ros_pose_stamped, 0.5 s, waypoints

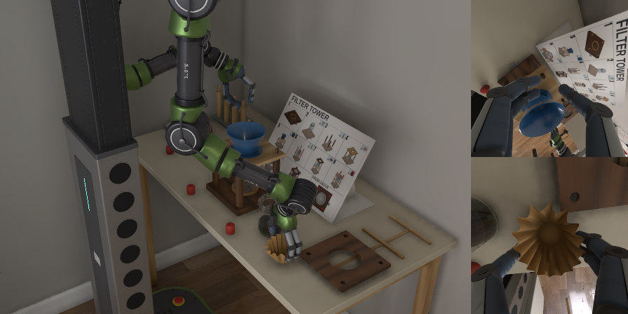R 267 -343 46, 0 0 -100, -4 -100 0, 75, tips 0 -46 145, 12 47 147, -12 46 147. L 441 114 291, 28 -27 -92, 72 -57 39, 28, tips 0 23 146, 12 -22 147, -12 -22 147. Base. Camera -596 -1386 1170, 48 71 -52, 83 -56 0
right_pose: {position: {x: 0.2668, y: -0.3427, z: 0.0461}, orientation: {x: -1.000, y: 0.022, z: -0.001, w: 0.001}}
right_gripper: {position: 0.0747}
right_thumb: {thumb_x: 0.0000, thumb_y: -0.0457, thumb_z: 0.1454}
right_index: {index_x: 0.0115, index_y: 0.0466, index_z: 0.1468}
right_middle: {middle_x: -0.0115, middle_y: 0.0456, middle_z: 0.1466}
left_pose: {position: {x: 0.4413, y: 0.1137, z: 0.2907}, orientation: {x: 0.884, y: 0.423, z: 0.071, w: 0.185}}
left_gripper: {position: 0.0279}
left_thumb: {thumb_x: 0.0000, thumb_y: 0.0231, thumb_z: 0.1458}
left_index: {index_x: 0.0115, index_y: -0.0219, index_z: 0.1467}
left_middle: {middle_x: -0.0115, middle_y: -0.0218, middle_z: 0.1468}
base: {forward: 0.0000, left: 0.0000, turn_left: 0.000}

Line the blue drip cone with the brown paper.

right_pose: {position: {x: 0.2670, y: -0.3424, z: 0.0476}, orientation: {x: -1.000, y: 0.022, z: -0.001, w: 0.001}}
right_gripper: {position: 0.0687}
right_thumb: {thumb_x: 0.0000, thumb_y: -0.0416, thumb_z: 0.1454}
right_index: {index_x: 0.0115, index_y: 0.0435, index_z: 0.1468}
right_middle: {middle_x: -0.0115, middle_y: 0.0433, middle_z: 0.1466}
left_pose: {position: {x: 0.5309, y: 0.2265, z: 0.2490}, orientation: {x: 0.881, y: 0.463, z: 0.038, w: 0.095}}
left_gripper: {position: 0.0359}
left_thumb: {thumb_x: 0.0000, thumb_y: 0.0267, thumb_z: 0.1461}
left_index: {index_x: 0.0115, index_y: -0.0258, index_z: 0.1471}
left_middle: {middle_x: -0.0115, middle_y: -0.0264, middle_z: 0.1468}
